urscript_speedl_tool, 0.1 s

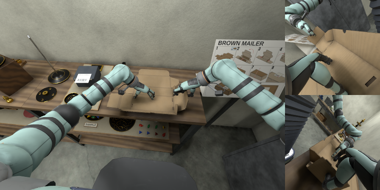R 191 489 355, -8 100 1, -99 -8 8, 26, tips 13 13 91, 13 66 91, 5 37 62. L 5 566 401, 4 100 1, -100 4 8, 81, tips 13 11 103, 18 -90 104, 4 -90 105. Base. Head 6 50. Camera 578, 0 80 60, 100 1 0

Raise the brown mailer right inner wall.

speedl(in_tool([0.000, 0.162, -0.005, 0.00, 0.00, 0.00]), a=5) # right
rq_move(177) # right
set_thumb([-0.005, 0.011, 0.004]) # right
set_index([0.000, 0.000, 0.000]) # right
set_middle([0.000, 0.000, 0.000]) # right
speedl(in_tool([0.000, 0.000, 0.000, 0.00, 0.00, 0.00]), a=5) # left
rq_move(1) # left
set_thumb([0.000, 0.000, 0.000]) # left
set_index([0.000, 0.000, 0.000]) # left
set_middle([0.000, 0.000, 0.000]) # left
set_base([0.000, 0.000, 0.00])
set_head([0.00, 0.00])
